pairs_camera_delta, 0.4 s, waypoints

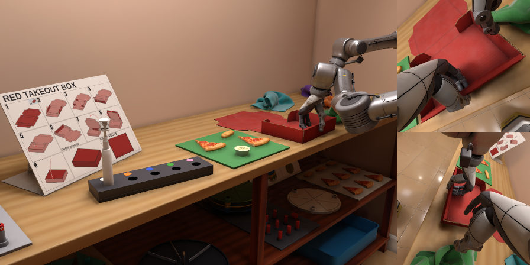R 562 -133 1666, 19 91 38, -88 33 -35, 46, tips 12 8 133, 17 93 134, 6 47 80, -11 44 72. L 475 -10 1565, 30 95 -1, 65 -21 -73, 19, tips 16 -36 132, 25 -70 135, 7 -72 135, -11 -68 130. Base. Camera 1360, 0 -96 -30

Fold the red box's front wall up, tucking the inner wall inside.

R: rotation rx=+0.1 ry=-0.8 rz=-0.4 grip=+1 thumb thumb_x=+0 thumb_y=+0 thumb_z=+0 index index_x=+0 index_y=+0 index_z=+0 middle middle_x=+0 middle_y=+0 middle_z=+0 ring ring_x=+0 ring_y=+0 ring_z=-1 | L: position x=+1 y=+2 z=+1 rotation rx=+0.0 ry=-0.1 rz=+0.0 grip=-19 thumb thumb_x=-1 thumb_y=-30 thumb_z=-12 index index_x=-3 index_y=+23 index_z=-8 middle middle_x=-1 middle_y=+14 middle_z=-5 ring ring_x=+0 ring_y=+6 ring_z=-1 | base forward=+0 left=+0 turn_left=+0.0
